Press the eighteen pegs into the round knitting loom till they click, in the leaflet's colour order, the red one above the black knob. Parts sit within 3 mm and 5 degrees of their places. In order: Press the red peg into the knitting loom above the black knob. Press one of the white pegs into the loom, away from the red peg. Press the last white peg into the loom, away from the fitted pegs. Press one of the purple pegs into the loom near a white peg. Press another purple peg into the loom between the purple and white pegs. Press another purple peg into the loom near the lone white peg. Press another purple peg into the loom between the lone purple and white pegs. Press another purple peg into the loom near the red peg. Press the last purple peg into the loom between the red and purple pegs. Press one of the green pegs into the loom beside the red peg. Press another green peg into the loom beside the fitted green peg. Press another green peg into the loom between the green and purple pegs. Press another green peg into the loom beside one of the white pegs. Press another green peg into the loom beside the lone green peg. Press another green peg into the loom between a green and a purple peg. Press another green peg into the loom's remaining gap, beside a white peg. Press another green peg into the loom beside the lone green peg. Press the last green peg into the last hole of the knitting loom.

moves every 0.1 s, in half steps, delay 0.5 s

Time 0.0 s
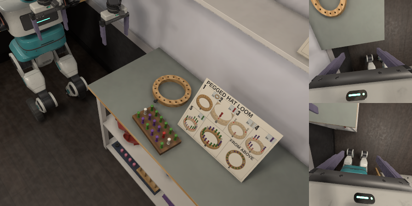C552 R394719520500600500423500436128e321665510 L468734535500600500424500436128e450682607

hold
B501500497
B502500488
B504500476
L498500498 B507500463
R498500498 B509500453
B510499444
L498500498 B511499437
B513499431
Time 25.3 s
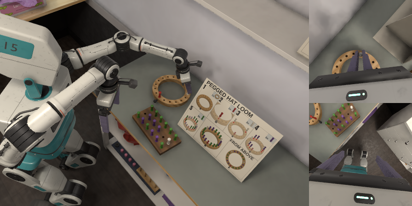C552 R476719399500600500480500402128e425666346 L573782492534594500503498400014e479721515

hold
hold
hold
hold
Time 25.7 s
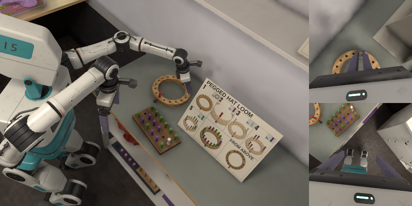C552 R476719399500600500480500402128e425666346 L573782491534594500503499400014e479721515

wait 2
L500476500
L497450496
L483438478500506502500
L465442457500510504505
L453456438501512506500e492468501
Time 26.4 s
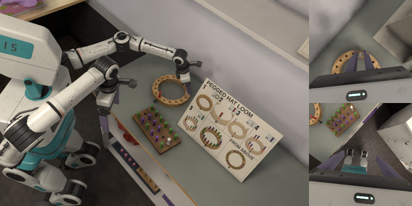C552 R476719399500600500480500402128e425666346 L574783491534594500503499400022e479721515

L447470425501512506500
L446482415501514506500
L446490413501514506500
L451496409499514508500
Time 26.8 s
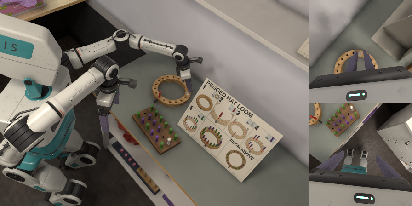C552 R476719399500600500480500402128e425666346 L572774489534594499501498400022e478717515

L455500410499512508500e512488467
L459504406501512506500e513486459
L463506405501514506500e516492452
L470510404501514506500e519498442
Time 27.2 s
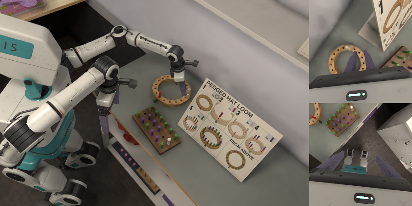C552 R476719399500600500480500402128e425666346 L561766473530595497492499400027e477712515

L474514402501514506500e518500436
L478514403501514506500
L482516403501514504500
L485520407501512504500
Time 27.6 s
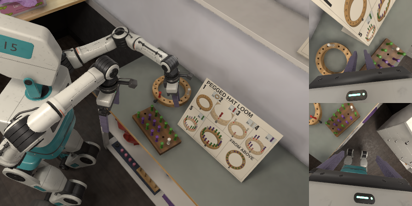C552 R476719399500600500480500402128e425666346 L550766453525597495482499402027e479709508

L490522418501510504500
L495520439500508502500
L499516460500506500500
L498510480500504500500
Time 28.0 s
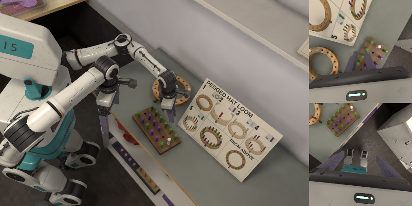C552 R476719399500600500480500402128e425665346 L544769431520598494471500404027e484709493

L501504494
hold
hold
L500522500e499502506
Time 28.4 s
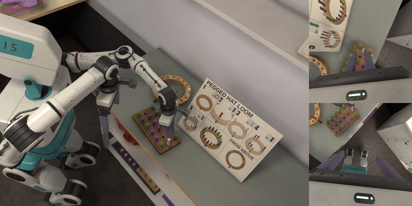C552 R476719399500600500480500402128e425665346 L542773413516598494464500407027e485713477

L500542500
L500542500
L500534500
L500518500
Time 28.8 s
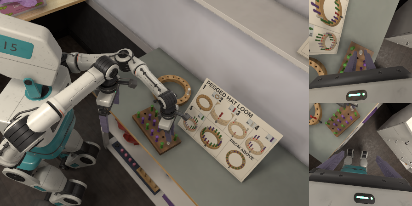C552 R476719399500600500480500402128e425665346 L542775411516599494462500407027e486714475

L500506500
hold
L500500500500500500473
hold
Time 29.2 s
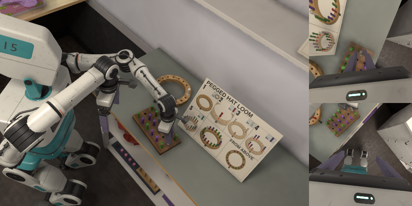C552 R476719399500600500480500402128e425666346 L542781411516599494462500407027e486716475

hold
hold
hold
hold
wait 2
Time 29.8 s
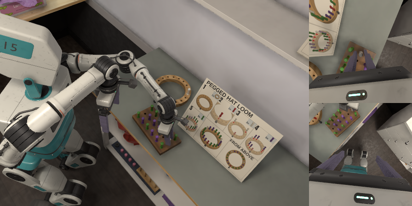C552 R476719399500600500480500402128e425666346 L542784411516598494462500407027e486717476

L500484500
L500464500
L498436500
L499420506
L502428532500496500500e492462517
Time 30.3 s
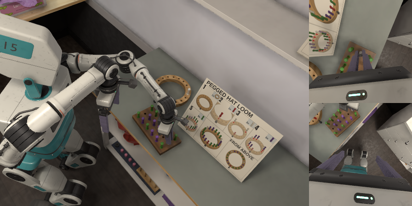C552 R476719399500600500480500402128e425666346 L542784411516598494462500407014e486717476

L503448561500490502500e490464545
L504464585500488502500e492476567
L502474595500486500500e492490578
L502484599500486500500e490496579
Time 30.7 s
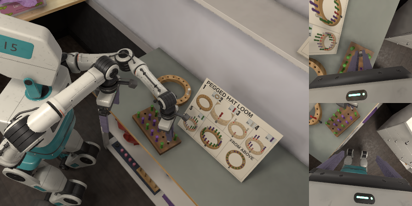C552 R476719399500600500480500402128e425666346 L542773411516598493462500407014e486714475

L504488601502488502500e485498575
L503492603502488502500e481500572
L504496601500488500500e479502570
L504498601500486500500e476504568
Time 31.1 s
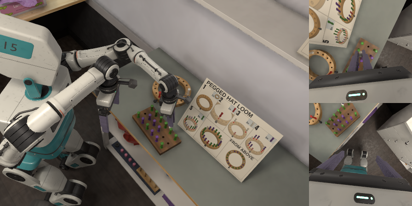C552 R476719399500600500480500402128e425666346 L542762426517598494469500405014e484707484

L502498601502486500500
L502500601502488500500
L504502601500488502500
L504502601500486502500
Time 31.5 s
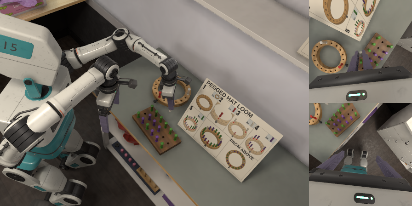C552 R476719399500600500480500402128e425665346 L543760448517598496479500402014e480706502

L504504601502486500500e472508545
L504506601502488500500e469504542
L504508601500488500500
L504510601500486500500
